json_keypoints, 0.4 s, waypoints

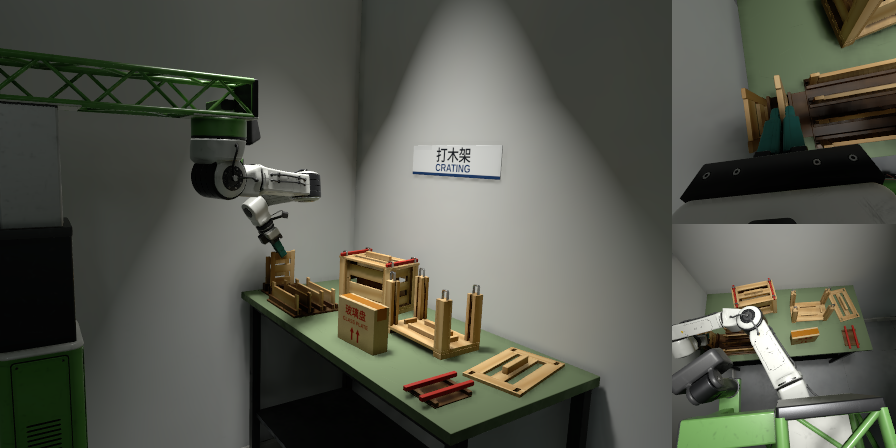R 743 471 973, 55 4 -84, 0 -100 -5, 7. Base. Camera -86 -1240 1355, 53 84 -14, 85 -53 3
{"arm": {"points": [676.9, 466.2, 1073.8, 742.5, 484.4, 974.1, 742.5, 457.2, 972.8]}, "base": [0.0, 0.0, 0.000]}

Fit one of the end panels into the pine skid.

{"arm": {"points": [711.5, 370.0, 1187.1, 777.0, 384.0, 1087.0, 777.0, 364.0, 1086.1]}, "base": [0.0, 0.2, 0.000]}
